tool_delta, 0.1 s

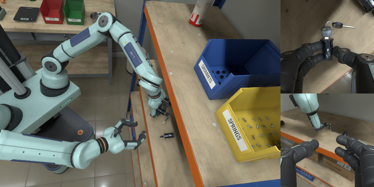R 87 698 273, 79 35 51, 54 0 -84, 38, tips 0 -31 176, 15 30 178, -15 30 178. L 223 754 422, 38 92 4, -53 25 -81, 19, tips 0 22 176, 15 -19 178, -15 -19 178. Camera 810, 12 82 57, 99 -14 0

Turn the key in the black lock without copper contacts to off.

R499511501493497493501t500500500i500500500m500500500 L505497512497490471485t500474488i500521492m500519493
